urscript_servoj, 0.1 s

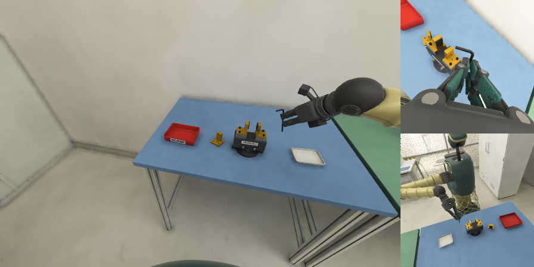R joints 123 72 73 131 77 61 -139, 669 -267 215, 66 23 -72, 39 -92 6, 5. Torso joints 539. Base. Camera 135 7 550, 78 8 -63, 10 -99 0
servoj([2.1512, 1.2628, 1.2694, 2.2921, 1.3458, 1.0648, -2.4316])
rq_move(243)
set_torso([0.539])
set_base([0.000, 0.000, 0.0000])

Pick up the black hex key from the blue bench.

servoj([2.1054, 1.3160, 1.2645, 2.3836, 1.0973, 0.9177, -2.2465])
rq_move(246)
set_base([0.000, 0.000, -0.0005])
